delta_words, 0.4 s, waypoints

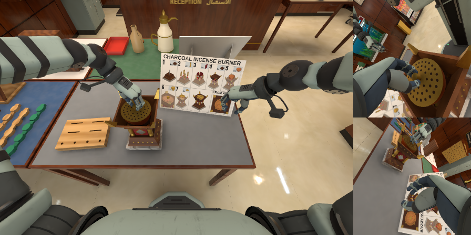R 193 389 301, 1 100 -1, -86 1 51, 26, tips 13 20 104, 20 58 105, 6 58 105, -8 34 55. L -163 416 341, 0 100 1, -92 -1 38, 12, tips 12 -29 103, 20 -55 105, 6 -53 105, -8 -36 47. Base. Head 0 55. Camera 658, 0 82 57, 100 0 0

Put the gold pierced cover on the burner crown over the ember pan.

R right 0 ccw 1 open 1t500500500i500500500m500500500r500500500 L down 6 tipaway 0 close 7t500499500i500499500m500500501r500501501 B500500500 E499500
